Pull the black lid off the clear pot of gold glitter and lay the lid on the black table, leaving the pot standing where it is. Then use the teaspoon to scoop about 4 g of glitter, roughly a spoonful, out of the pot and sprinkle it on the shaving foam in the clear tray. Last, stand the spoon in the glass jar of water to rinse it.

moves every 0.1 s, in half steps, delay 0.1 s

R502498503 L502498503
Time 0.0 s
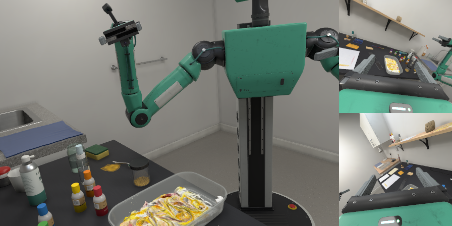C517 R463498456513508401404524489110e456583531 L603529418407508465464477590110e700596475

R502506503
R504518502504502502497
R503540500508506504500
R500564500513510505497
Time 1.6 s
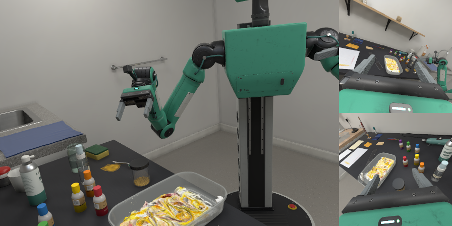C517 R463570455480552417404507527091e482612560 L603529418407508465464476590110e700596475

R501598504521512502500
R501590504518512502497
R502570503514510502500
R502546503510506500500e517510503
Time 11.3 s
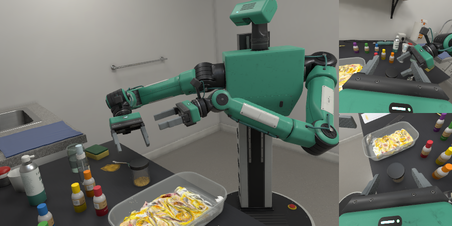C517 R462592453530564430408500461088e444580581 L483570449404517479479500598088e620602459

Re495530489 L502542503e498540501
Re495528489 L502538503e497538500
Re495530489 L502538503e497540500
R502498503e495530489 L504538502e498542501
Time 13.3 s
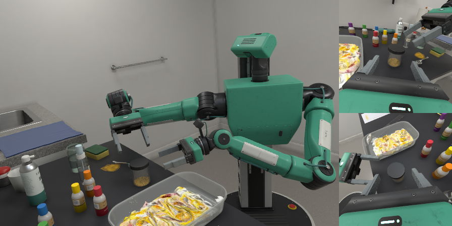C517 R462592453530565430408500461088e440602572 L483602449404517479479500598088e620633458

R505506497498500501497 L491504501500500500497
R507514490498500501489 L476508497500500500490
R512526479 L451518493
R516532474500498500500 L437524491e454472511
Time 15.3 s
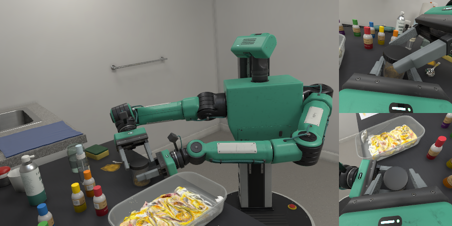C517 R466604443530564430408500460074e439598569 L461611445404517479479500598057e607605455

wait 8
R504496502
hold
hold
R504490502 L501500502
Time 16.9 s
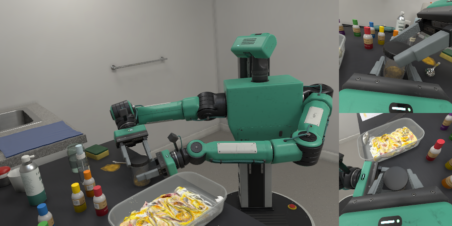C517 R466600443530564430408500460063e439597568 L461611445404517479479500598057e607606455

R470444514
R443470526 L501498502
R421508534
R417544535
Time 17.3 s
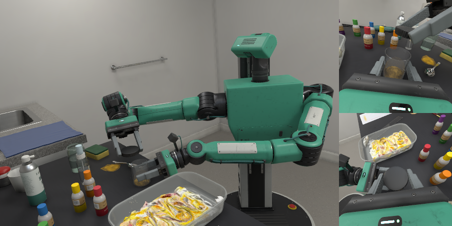C517 R454594448530564430408500460063e439600570 L461611445404517479479500598057e606606455

R428566529e513540535 L502498503
R452580519e513532535
R471580511e511524529
R486560505
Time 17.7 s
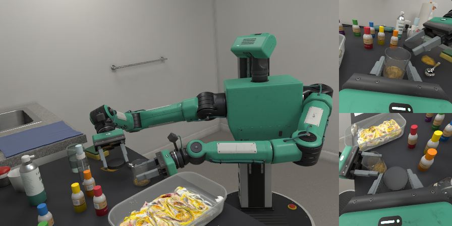C517 R443611452531564430408500460063e442608577 L461611445404517479478500598057e607606455

R497538502
R504516502
R504504502
hold
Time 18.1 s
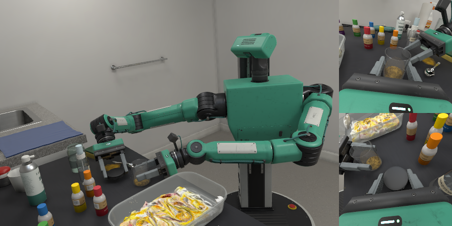C517 R442616453530564430408500460063e443609578 L461611445404517479478500598057e607606455

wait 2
R501498502
R501502502
R501506502
R503508500
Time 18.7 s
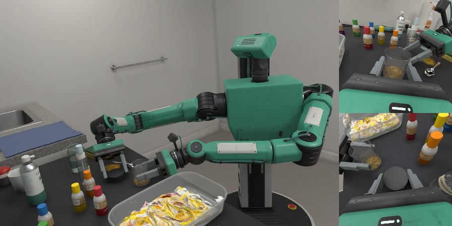C517 R442617453530564430408500460063e443610578 L461611445404517479478500598057e607606455

R503506500
R502506503
R502508503
R501508502
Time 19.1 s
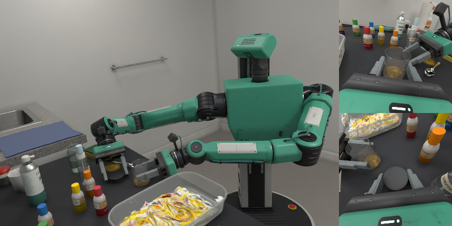C517 R442619453530564430408500460063e443610579 L461611445404517479478500598057e607606455

R501498502
hold
hold
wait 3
R503498500500500500517
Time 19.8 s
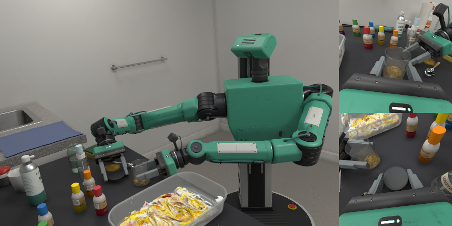C517 R442619453530564430408500460063e443610579 L461611445404517479479500598057e607606455

hold
hold
R504496502498500501500
hold
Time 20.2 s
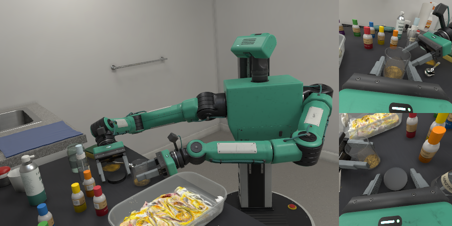C517 R442619453531564430408500460080e443610579 L461611445404517479479500598057e607606455

R501492502
R501484502
R501472502
R504464502
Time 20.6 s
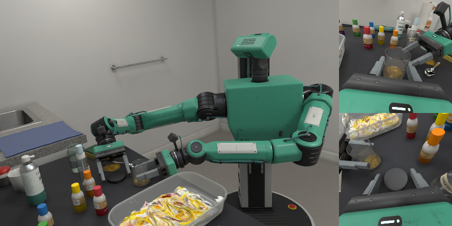C517 R442617453530564429408500460080e443610578 L461611445404517479479500598057e607606455

R503468500
R501478502
R501488502
hold
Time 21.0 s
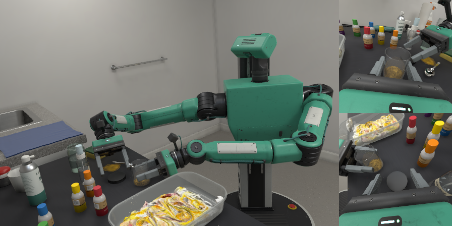C517 R442612453530564429408500460080e442609577 L461611445404517479478500598057e607606455

hold
R502484506 L501486502
R501466509500496500494 L503470500
R501440519500492500500 L507454503492502496500
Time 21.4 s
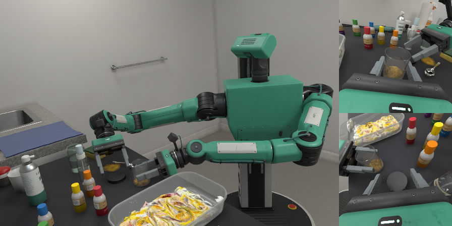C517 R442610453531564429408500460080e442608576 L461609445404517479478500598057e607604455

R499424530500486500487 L511450502483502490500
R497424551500476500500 L514460502477504485500
R493440569500468500487e498496494 L517474503473506483500e504408495
R491470577500464500500e502504506 L517484500470506482500e504412499
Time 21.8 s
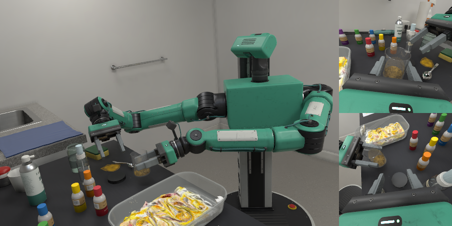C517 R441595461540564434415500448053e441607574 L463601445405523478481515597057e608587453

R490498579500462500489 L517488500469504480500
R491530577501462502500 L517490500469504480500
R491556573501466502495 L517490500470506482500
R493576556500474500500 L519492499470506482500
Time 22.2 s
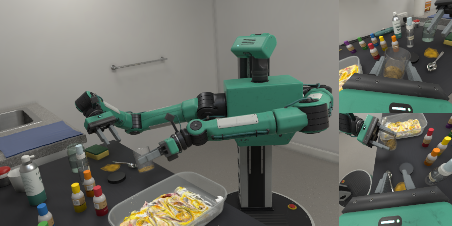C517 R438597478556564447432499427033e443612578 L466599444408530476489539591057e609571454

R497580537500482500500 L517490500470504482500
R498564521501490502500e511518519 L517490500468504483500
R501540512501494502500e506506513 L517490500467506482500
R502518506 L519488499467506482500e495452521
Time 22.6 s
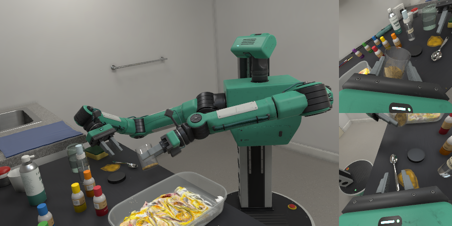C517 R437612485562564454441499419033e446618582 L469597444411536472499560580057e610558457

L517488500468504483500e499472513
L519490499470504485500e500484507
L517488500468504483500e502486506
L517488500467504484500e500480510
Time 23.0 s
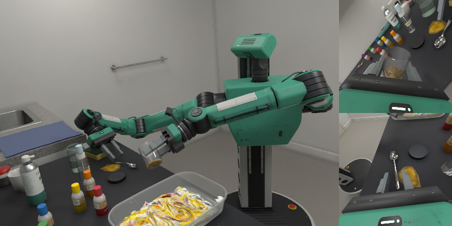C517 R437614485562564455441499419033e446618582 L473595443415540466510577564057e611553459

L517488500468506486500e500480510
L517488500468506486500e501488504
L518488497468504486500e500484507
L518486497468504486500e498476514
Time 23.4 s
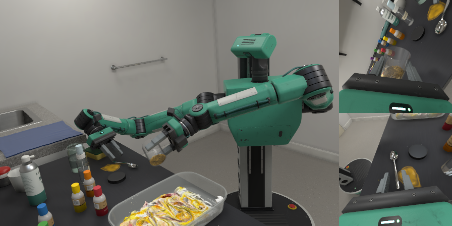C517 R437614485562564455441499419033e446618582 L476593443418540459522588543057e612548460

L517486500468504486500e500484510
L514490500475504489500e500496503
L510492500483502493500e499502498
L506494501490502497500e497504500
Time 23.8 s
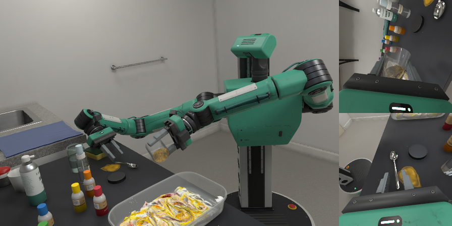C517 R437614485562564455441499419033e446618582 L479591442420539454531592523057e613546461

L504496502
hold
hold
hold
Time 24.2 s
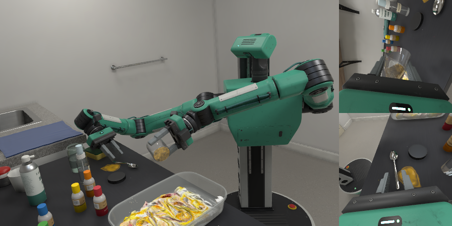C517 R437614485562564455441499419033e446618582 L479591442420538453532593520057e613546461

hold
hold
hold
hold
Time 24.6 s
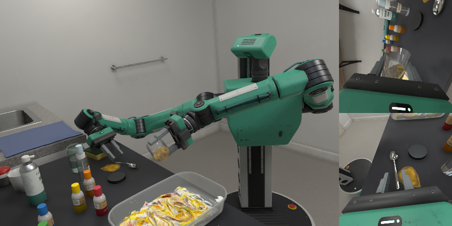C517 R437614485562564455441499419033e446618582 L479591442420538453532593520057e613546461

hold
hold
R504498502500500500497
R504500499
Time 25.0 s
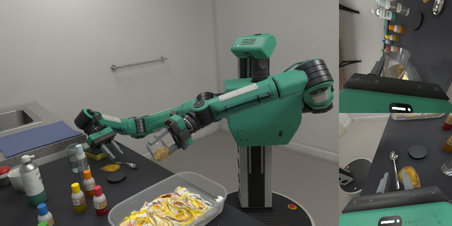C517 R437614485562564455441499419033e446618582 L479591442420538453532593520057e613546461

R506502498
R508504497
R508504497500498500500
R508504497
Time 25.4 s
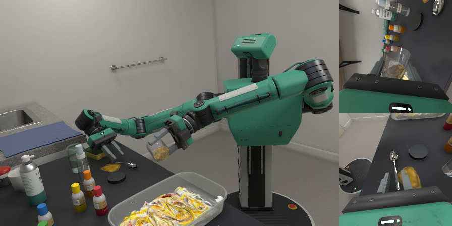C517 R438615484562564455442500419030e446618582 L479591442420538453532592520057e613546461

R508504497500498500497
R508506497
R508506497
R506506498
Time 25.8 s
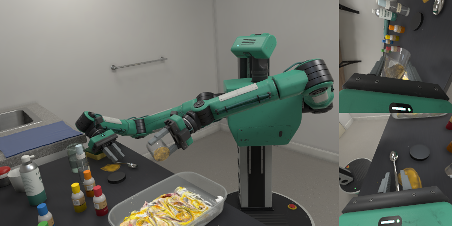C517 R439616483563564456443500418027e446619582 L479591442420538453532592520057e613546461

R504506499
R503508500
R504508502
R504508502
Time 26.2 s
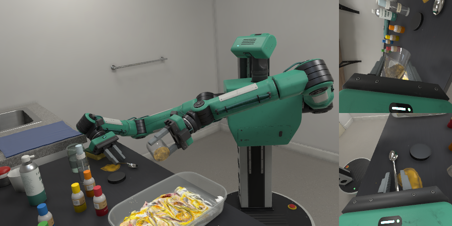C517 R440619483563564456443500418027e447619582 L479591442420538453532592520057e613546461

R501498502
hold
hold
hold
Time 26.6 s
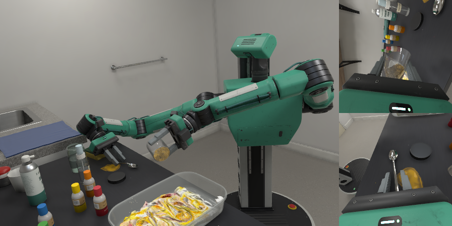C517 R440619483563564456443500418027e446619582 L479591442420538453532593520057e613546461

hold
hold
R504498502500500500473
hold
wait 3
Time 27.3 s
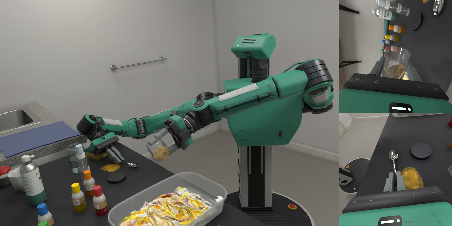C517 R440619483563564456443500418007e447619582 L479591442420538453532593520057e613546461

R501492502
R501482502
R501466502
R504450502
R504448502
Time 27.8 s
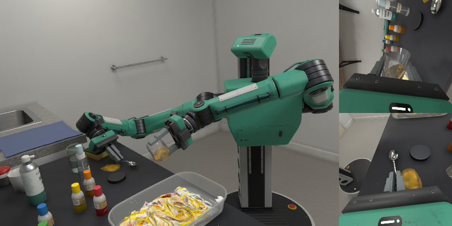C517 R440614483563564456443500418007e445618581 L479591442420538453532592520057e613546461

R503462500
R501478502
hold
hold
